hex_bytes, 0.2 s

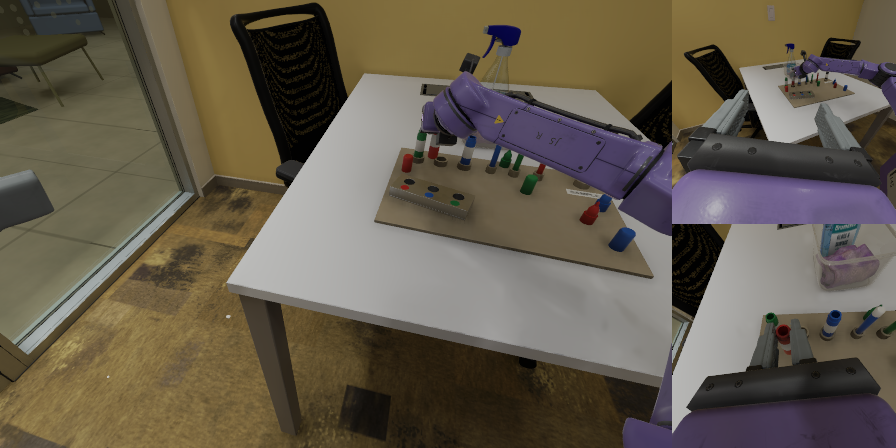R 219 285 656, 13 53 84, 99 0 -15, 21. L -227 102 189, 62 8 78, 76 20 -62, 94. Base. Camera 1126, 0 65 76, 100 0 0

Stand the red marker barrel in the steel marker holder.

7656EF6AF9527EC724FFF800800800800800800000800800800
